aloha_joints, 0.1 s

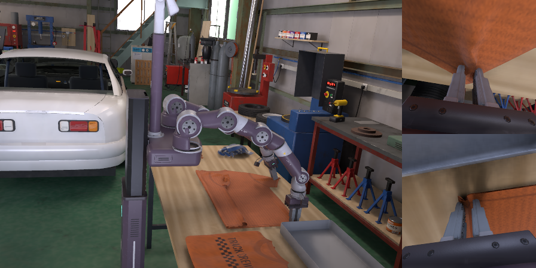R joints 10 80 18 41 0 40 -101, 569 -278 835, 1 0 -100, -100 -1 -1, 16. L joints 4 109 -12 25 4 35 -7, 697 228 838, 39 -1 -92, 0 100 -1, 18. Torso joints 844. Base. Camera -268 -1684 1654, 24 93 -27, 97 -23 7
[0.076, 1.908, -0.211, 0.436, 0.064, 0.613, -0.115, 0.19, 0.175, 1.390, 0.318, 0.716, 0.007, 0.704, -1.764, 0.17, 0.844, 0.000, 0.000, 0.000]

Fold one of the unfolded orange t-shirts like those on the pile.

[0.081, 1.901, -0.203, 0.461, 0.069, 0.590, -0.125, 0.15, 0.177, 1.395, 0.324, 0.717, 0.007, 0.695, -1.765, 0.13, 0.846, 0.000, 0.000, 0.000]
